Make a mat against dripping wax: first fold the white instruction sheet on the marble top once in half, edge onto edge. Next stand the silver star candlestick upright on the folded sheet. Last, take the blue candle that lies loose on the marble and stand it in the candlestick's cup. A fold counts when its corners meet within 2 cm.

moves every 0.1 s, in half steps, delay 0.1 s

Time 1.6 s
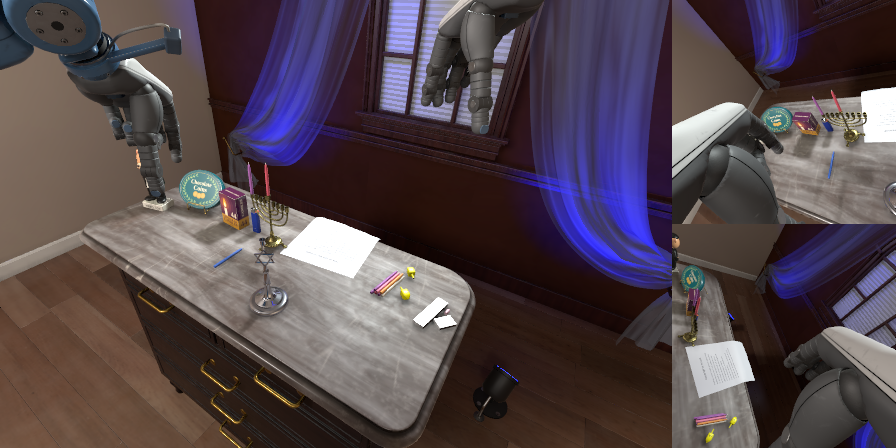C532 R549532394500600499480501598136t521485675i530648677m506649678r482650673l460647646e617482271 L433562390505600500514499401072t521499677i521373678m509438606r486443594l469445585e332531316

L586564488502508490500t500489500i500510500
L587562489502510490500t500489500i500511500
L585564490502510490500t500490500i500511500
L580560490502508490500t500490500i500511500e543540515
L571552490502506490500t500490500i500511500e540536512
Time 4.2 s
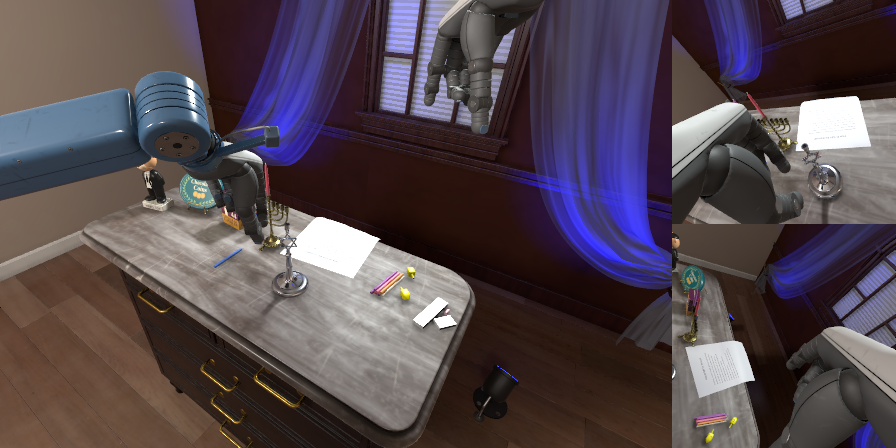C532 R549532394500600499480501598105t521485675i523648676m506574641r483572647l465588650e617481271 L467587387517598501503500400016t522460677i522408678m508438605r486443594l470445585e350548323

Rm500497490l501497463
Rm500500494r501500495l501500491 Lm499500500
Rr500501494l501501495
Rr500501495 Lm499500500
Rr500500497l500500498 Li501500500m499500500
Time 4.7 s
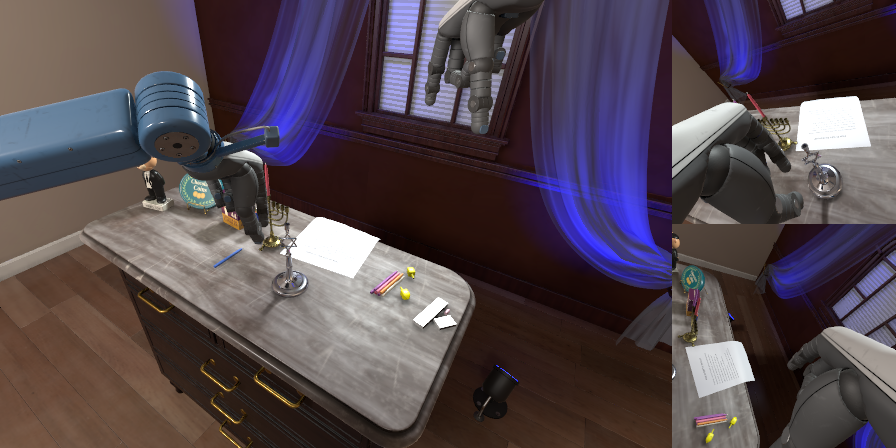C532 R549532394500600499480501598100t521484675i522648676m509562606r486557596l470555586e617481271 L467587387517598501503500400016t522460677i524407678m507438606r486443594l470445585e350548323

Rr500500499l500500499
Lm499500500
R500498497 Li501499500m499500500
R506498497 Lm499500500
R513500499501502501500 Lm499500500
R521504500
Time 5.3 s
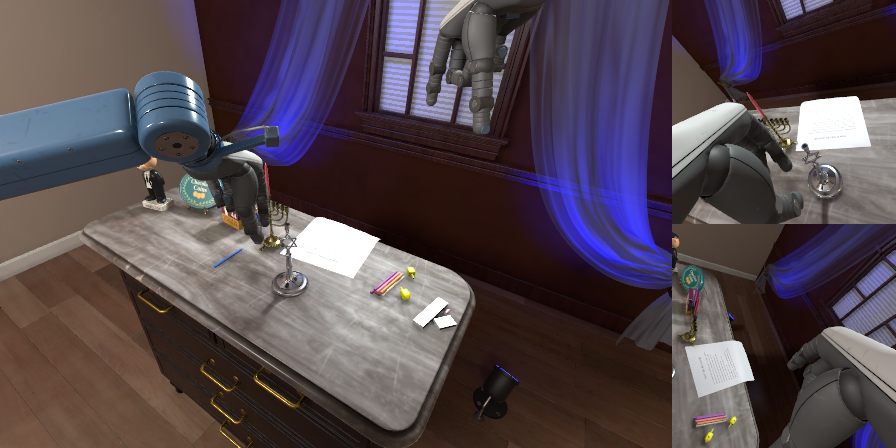C532 R551532394500600500480500598100t521484675i522648676m509562605r486557594l470555584e617483271 L467587387517598501503500400016t522460677i526407678m505438606r486443594l470445585e350548323

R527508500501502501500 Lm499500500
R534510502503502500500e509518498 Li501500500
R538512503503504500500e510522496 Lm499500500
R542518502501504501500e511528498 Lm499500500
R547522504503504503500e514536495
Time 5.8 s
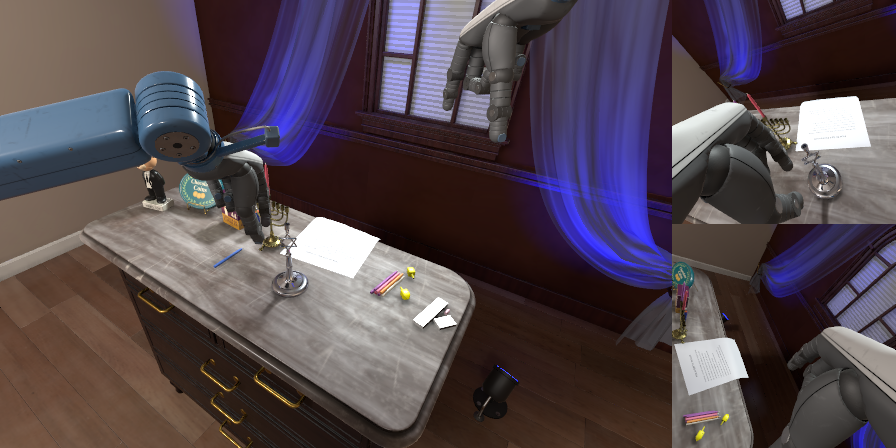C532 R560536396498600501483499598100t521484675i522648676m509562605r486557594l470555584e621490268 L467587387517598501503500400016t522460677i527407678m504438606r486443594l470445585e350548323

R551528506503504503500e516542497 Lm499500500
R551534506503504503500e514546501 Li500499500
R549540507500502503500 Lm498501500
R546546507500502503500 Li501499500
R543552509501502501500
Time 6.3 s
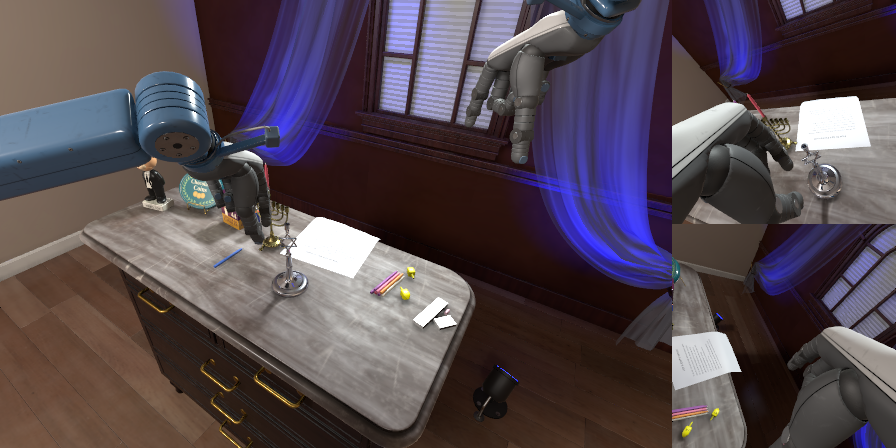C532 R573546399494600502485497599100t521484675i522648676m509562605r486557594l470555584e626505267 L467587387517598501503500400016t522460677i528407678m503438606r486443594l470445585e350548322

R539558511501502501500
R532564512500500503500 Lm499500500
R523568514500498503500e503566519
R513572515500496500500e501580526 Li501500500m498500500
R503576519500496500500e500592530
